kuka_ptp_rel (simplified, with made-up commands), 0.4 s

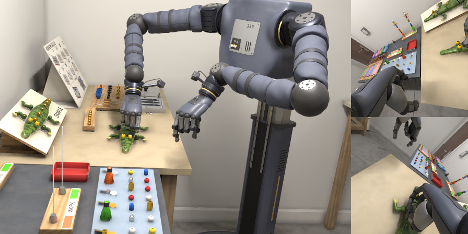R joints 74 56 -113 110 60 -21 10, 448 -157 32, 1 3 -100, 53 85 4, 0, tips 17 42 104, 20 53 107, 7 44 61, -10 42 55, -22 42 50. L joints 57 40 -87 130 22 -90 88, 420 100 103, 0 0 -100, -100 0 0, 34, tips 15 -13 124, 15 -80 125, 6 -43 74, -10 -41 66, -21 -39 60. Torso joints 794. Base. Camera 1177 1019 527, -58 -76 -29, -81 59 9

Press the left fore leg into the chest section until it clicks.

R: PTP_REL {A1 -2.24, A2 -0.85, A3 -0.62, A4 -1.12, A5 -5.97, A6 1.59, A7 4.26}
R: SET_thumb({thumb_x 3.3, thumb_y 16.6, thumb_z -11.8})
R: SET_index({index_x 3.6, index_y -15.7, index_z -12.8})
R: SET_middle({middle_x 0.0, middle_y -0.1, middle_z 5.4})
R: SET_ring({ring_x 0.3, ring_y -0.8, ring_z 4.6})
R: SET_little({little_x 0.5, little_y -0.9, little_z 3.5})
L: PTP_REL {A1 0.03, A2 0.05, A3 0.04, A4 0.04, A5 0.06, A6 0.01, A7 -0.02}
